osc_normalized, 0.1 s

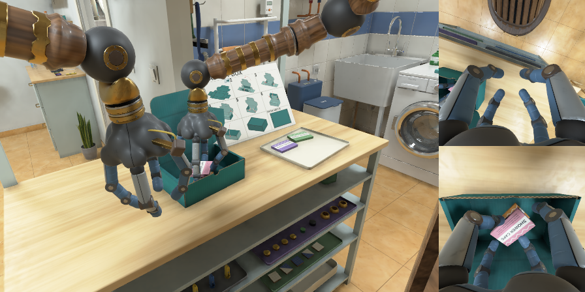R 617 -53 924, -4 3 -100, 65 76 0, 50, tips 0 -35 178, 72 1 188, 0 35 178, -65 2 186. L 400 178 1036, 1 -14 -99, -89 45 -7, 55, tips 0 37 179, 37 0 179, 0 -38 179, -37 0 179. Base. Camera -68 329 1377, 75 -49 -44, -57 -82 -4

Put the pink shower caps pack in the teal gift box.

[-0.001, -0.002, -0.054, -0.026, -0.019, 0.002, 0.63, 0.000, 0.000, 0.000, 0.000, 0.000, 0.000, 0.000, 0.000, 0.000, 0.000, 0.000, 0.000, 0.000, 0.000, 0.000, 0.000, 0.000, 0.000, 0.43, 0.000, 0.000, 0.000, 0.000, 0.000, 0.000, 0.000, 0.000, 0.000, 0.000, 0.000, 0.000, 0.000, 0.000, 0.000]
